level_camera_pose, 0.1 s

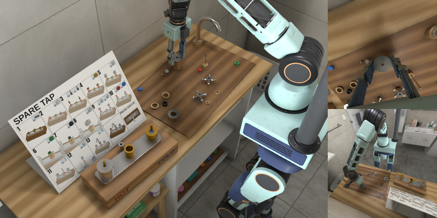R 45 1053 1176, 0 100 0, 71 0 70, 49. Base. Camera 1126, -1 76 65, 100 1 0
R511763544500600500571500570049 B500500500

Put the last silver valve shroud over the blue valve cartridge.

R510755537500600500571500570038
